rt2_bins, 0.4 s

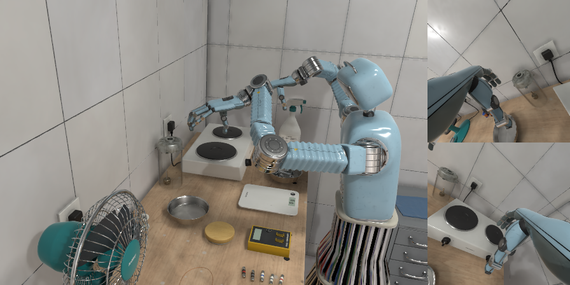R 430 -240 283, 0 0 -100, 98 -18 0, 108, tips 16 23 126, 25 155 127, 7 155 127, -11 156 122, -28 156 103. L 618 106 281, 13 5 -99, -93 -33 -14, 108, tips 16 -27 126, 25 -151 128, 6 -152 127, -12 -152 123, -27 -154 105. Camera 301 1307 777, 22 -89 -41, -97 -25 3

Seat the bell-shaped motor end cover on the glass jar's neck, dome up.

1 128 128 128 128 128 128 0 128 128 128 128 128 128 128 128 128 128 128 128 128 128 128 128 128 128 128 128 128 0 128 128 128 128 128 128 128 128 128 128 128 128 128 128 128
